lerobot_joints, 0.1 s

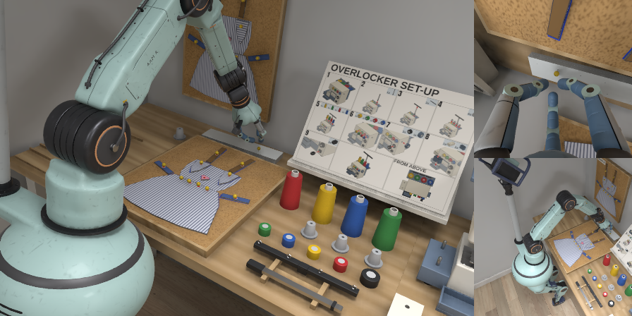R joints 0 36 99 -54 18 -20, 607 -59 57, 43 -25 -87, 38 92 -7, 18, tips 0 -17 147, 15 9 147, -15 8 147. Torso joints 262. Base. Camera -525 -574 668, 78 40 -49, 50 -86 9
{"j1.pos": -0.3, "j2.pos": 35.5, "j3.pos": 98.6, "j4.pos": -53.7, "j5.pos": 18.1, "j6.pos": -19.5, "grip.pos": 12, "thumb_x.pos": 0.0, "thumb_y.pos": -16.6, "thumb_z.pos": 146.8, "index_x.pos": 14.7, "index_y.pos": 8.8, "index_z.pos": 147.0, "middle_x.pos": -14.6, "middle_y.pos": 8.4, "middle_z.pos": 147.1, "t1.pos": 262.0, "forward.pos": 0.0, "left.pos": 0.0, "turn_left.pos": 0.0}

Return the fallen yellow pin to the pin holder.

{"j1.pos": 0.4, "j2.pos": 36.3, "j3.pos": 95.8, "j4.pos": -38.6, "j5.pos": 20.2, "j6.pos": -26.4, "grip.pos": 12, "thumb_x.pos": 0.0, "thumb_y.pos": -16.6, "thumb_z.pos": 146.9, "index_x.pos": 15.1, "index_y.pos": 8.3, "index_z.pos": 147.1, "middle_x.pos": -14.5, "middle_y.pos": 8.3, "middle_z.pos": 147.1, "t1.pos": 261.9, "forward.pos": 0.1, "left.pos": 0.0, "turn_left.pos": 0.0}
